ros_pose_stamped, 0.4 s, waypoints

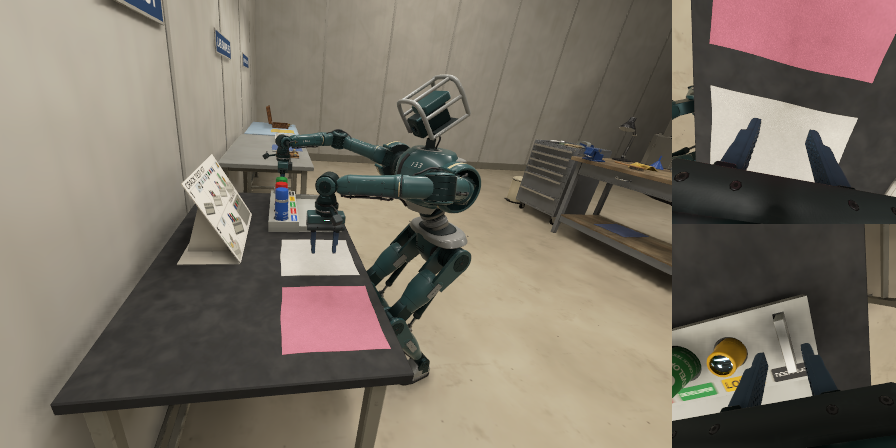R 541 -417 94, 2 0 -100, -22 -98 -1, 40. L 550 254 90, -1 0 -100, 98 -21 -1, 54. Base. Camera 847 1043 541, -36 -85 -40, -93 35 8
right_pose: {position: {x: 0.5409, y: -0.4171, z: 0.0936}, orientation: {x: -0.994, y: 0.108, z: -0.009, w: 0.002}}
right_gripper: {position: 0.0403}
left_pose: {position: {x: 0.5497, y: 0.2542, z: 0.0899}, orientation: {x: -0.779, y: -0.628, z: 0.003, w: 0.002}}
left_gripper: {position: 0.0535}
base: {forward: 0.0000, left: 0.0000, turn_left: 0.000}

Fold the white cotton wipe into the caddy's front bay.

right_pose: {position: {x: 0.5014, y: -0.3582, z: 0.1255}, orientation: {x: -0.974, y: 0.228, z: -0.007, w: 0.003}}
right_gripper: {position: 0.0542}
left_pose: {position: {x: 0.5495, y: 0.2539, z: 0.0899}, orientation: {x: -0.778, y: -0.628, z: 0.004, w: 0.002}}
base: {forward: 0.0002, left: 0.0002, turn_left: 0.000}
